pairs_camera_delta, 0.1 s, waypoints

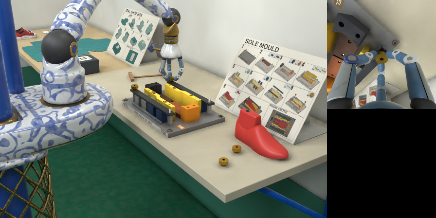R 32 -135 1756, 1 91 40, 77 -27 59, 23, tips 0 -20 146, 17 10 146, -17 9 146. Base. Camera 1487, -1 -92 -40

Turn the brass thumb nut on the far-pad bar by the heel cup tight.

position x=+0 y=-1 z=+1 rotation rx=+0.2 ry=+15.3 rz=+6.7 grip=-14 thumb thumb_x=+0 thumb_y=+12 thumb_z=-5 index index_x=-15 index_y=-8 index_z=-7 middle middle_x=+15 middle_y=-7 middle_z=-7 | base forward=+0 left=+0 turn_left=+0.0
